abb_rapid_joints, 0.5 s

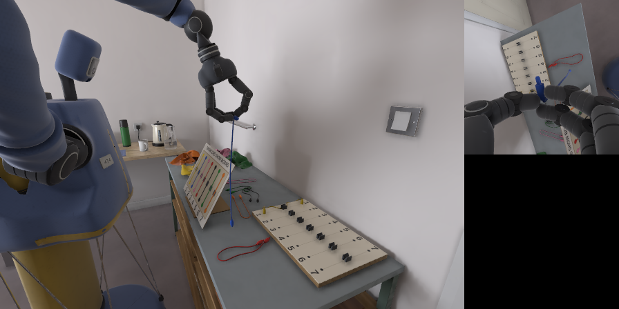R joints 154 44 -113 123 -80 29 -9, 617 -223 478, 37 0 -93, -93 8 -37, 0, tips 0 -14 159, 15 12 161, -15 3 159. Torso joints 561. Base. Camera 519 -889 566, 13 95 -29, 99 -14 -1
MoveAbsJ [154.0,43.6,-113.2,123.2,-79.9,28.9,-9.2], vmax, fine, tool0;
g_MoveTo 0.0;
Set_thumb [0.0,-13.6,159.0];
Set_index [15.2,12.3,160.6];
Set_middle [-15.2,3.1,159.3];
Set_torso [561.5];
Set_base [0.0,0.0,0.0];

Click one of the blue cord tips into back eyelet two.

MoveAbsJ [154.3,40.9,-111.9,124.9,-74.8,30.5,-51.2], vmax, fine, tool0;
Set_thumb [0.0,-11.1,157.8];
Set_index [15.2,9.3,159.3];
Set_middle [-15.2,3.8,159.4];
Set_torso [563.0];
